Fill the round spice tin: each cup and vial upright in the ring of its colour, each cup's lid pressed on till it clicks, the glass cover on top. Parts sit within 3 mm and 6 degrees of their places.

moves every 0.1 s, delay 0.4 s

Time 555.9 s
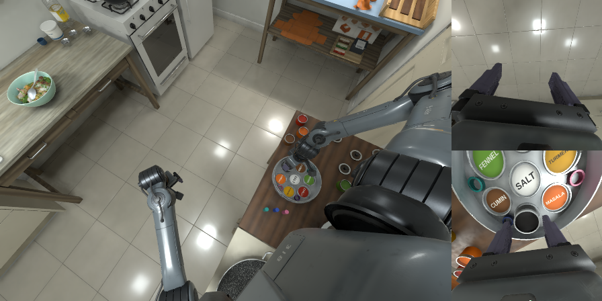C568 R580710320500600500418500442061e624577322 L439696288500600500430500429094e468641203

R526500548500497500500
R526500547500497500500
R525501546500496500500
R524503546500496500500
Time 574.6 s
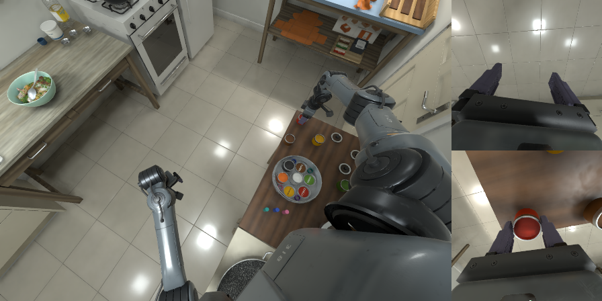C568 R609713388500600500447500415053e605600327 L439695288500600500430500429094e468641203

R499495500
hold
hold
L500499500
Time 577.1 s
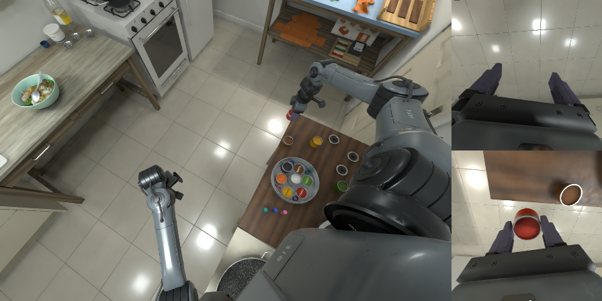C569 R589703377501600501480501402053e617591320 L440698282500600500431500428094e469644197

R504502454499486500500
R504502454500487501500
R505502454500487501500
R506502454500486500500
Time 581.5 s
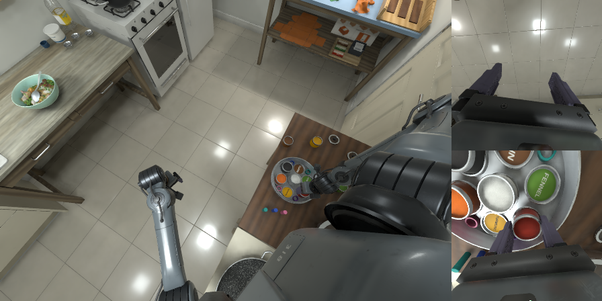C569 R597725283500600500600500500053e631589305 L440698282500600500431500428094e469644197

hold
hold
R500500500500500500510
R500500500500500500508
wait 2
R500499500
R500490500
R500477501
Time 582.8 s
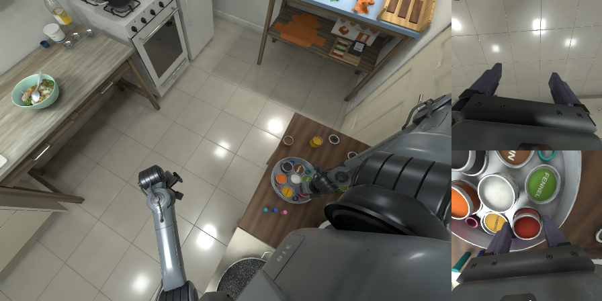C569 R597723283500600500600500500061e631587307 L440698282500600500431500428094e469644197

R491499554
R491500555
R491500555
R492500555
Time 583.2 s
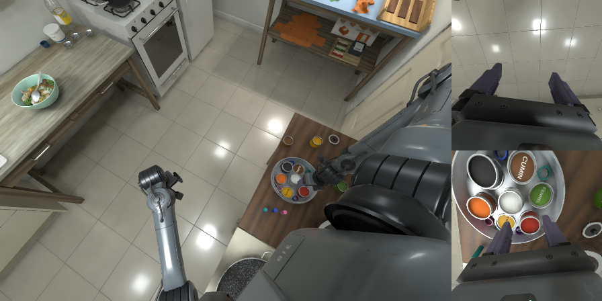C569 R595711296500600500600500500067e623572320 L440698283500600500431500428094e469644197

R492500554
R491500554
R491501554
R492504551
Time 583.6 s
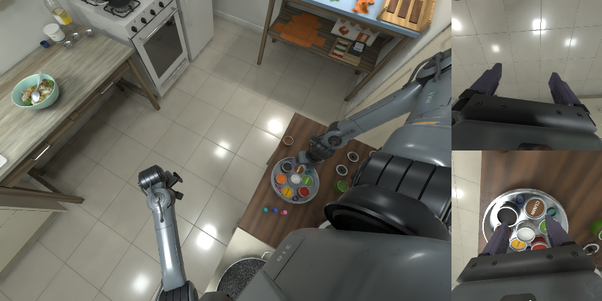C569 R592711317500600500600500500070e622571322 L440698282500600500431500428094e469644197

R495512538
R497519522
R498516508
hold
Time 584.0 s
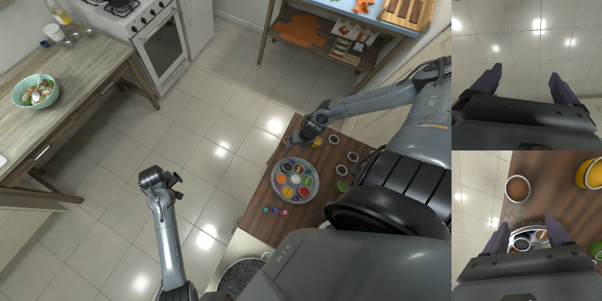C569 R588711341500600500600500500070e622577320 L440698282500600500431500428094e469644197

hold
R501500500
R500501500
R500509500
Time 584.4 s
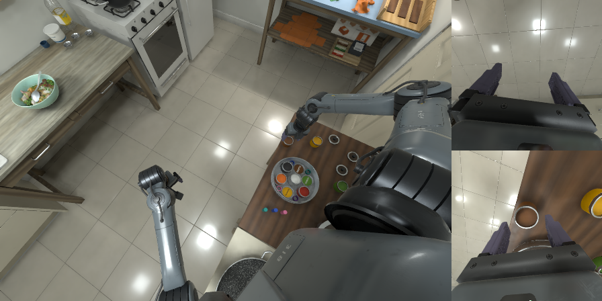C569 R586717352499600499600501501070e621591317 L440698282500600500431500428094e469644197

R500519501
R500521500
R500516500500500500477
R500509500
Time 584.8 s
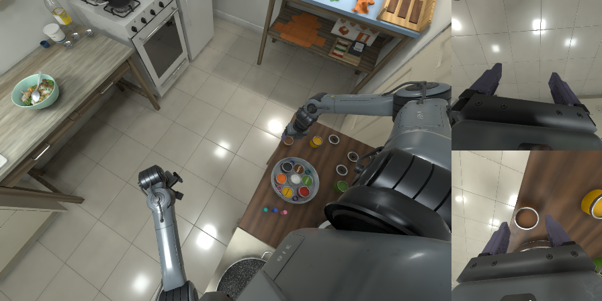C569 R586717352500600500600500501070e620593316 L440698282500600500431500428094e469644197

R500505500
hold
hold
hold
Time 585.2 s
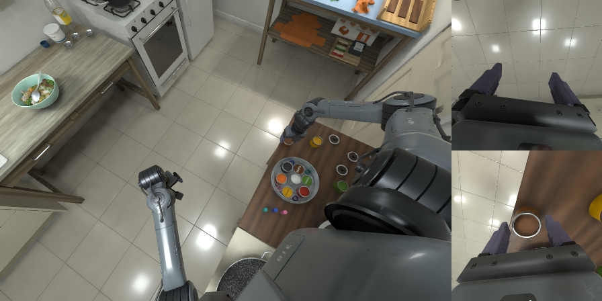C569 R586725352500600500600500500070e618599314 L440698282500600500431500428094e469644197

hold
hold
R501489500
R501478498
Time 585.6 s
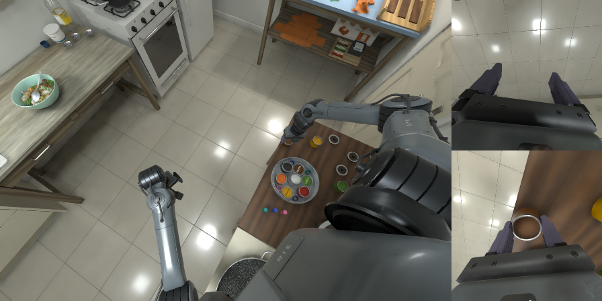C569 R586726352500600500600500500053e618600314 L440698282500600500431500428094e469644197

R504471490
R506470479500500500500
R510477467
R511486460
R512494455
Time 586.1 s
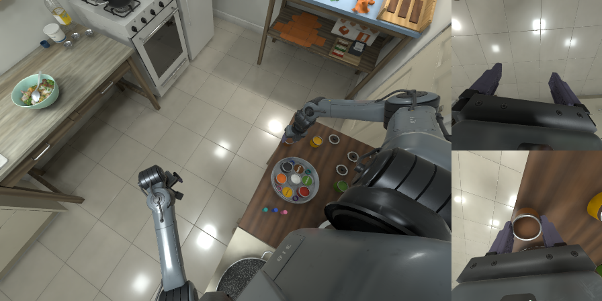C569 R587720352500600500600500500053e621591316 L440698283500600500431500428094e469644197

R513498455
R513500457
R512501461
R509503468
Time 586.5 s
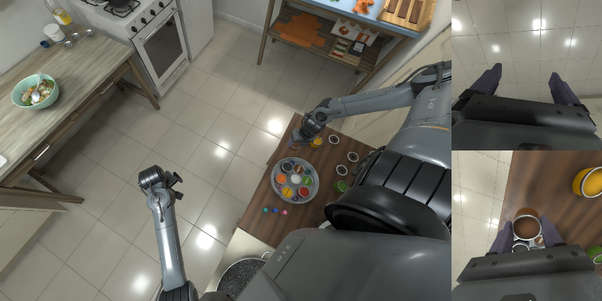C569 R591711339500600501600500500053e622576320 L440698282500600500431500428094e469644197

R507503477
R504502488
hold
R500500500
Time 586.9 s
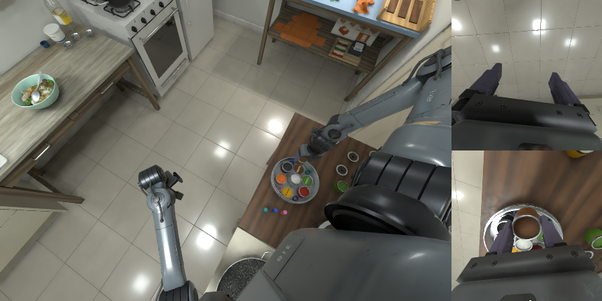C569 R597711318500600500600500500053e621570322 L440698282500600500431500428094e469644197

hold
R500501500
R500509500
R500518500
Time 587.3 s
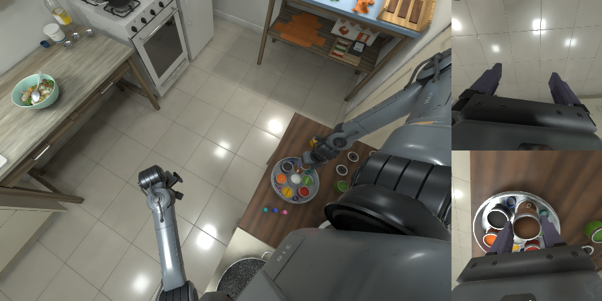C569 R598712314500600500600500500053e622570322 L440698282500600500431500428094e469644197

R500519500
R500515501
R501512501
R500510500
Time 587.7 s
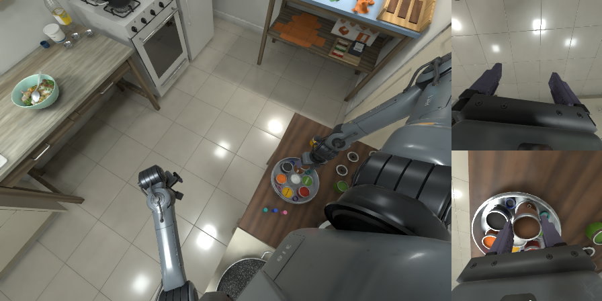C569 R598716314500600500600500500053e624575319 L440698282500600500431500428094e469644197

R500509500
R500508500
R500507500
R500505500
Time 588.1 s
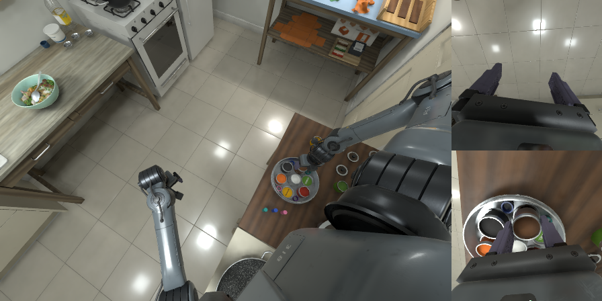C569 R598722314500600500600500500053e626580315 L440698282500600500431500428094e469644197

hold
R500501500
hold
hold
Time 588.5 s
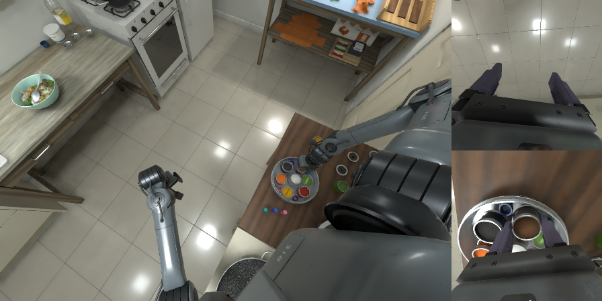C569 R598725314500600500600500500053e627585313 L440698282500600500431500428094e469644197

R500500500
hold
hold
hold
R500500500500500500510
R500500500500500500508
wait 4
R500496500
R500486500
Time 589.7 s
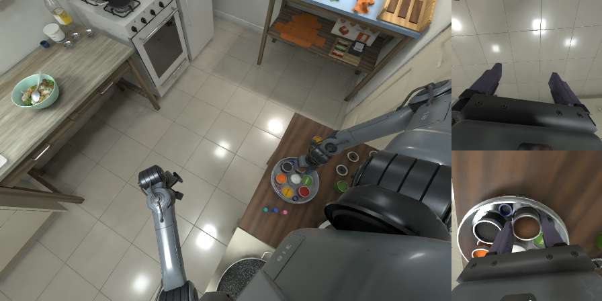C569 R598725314500600500600500500059e627585313 L440698282500600500431500428094e469644197

R502476503
R506469509
R512471517500500500509
R521483527
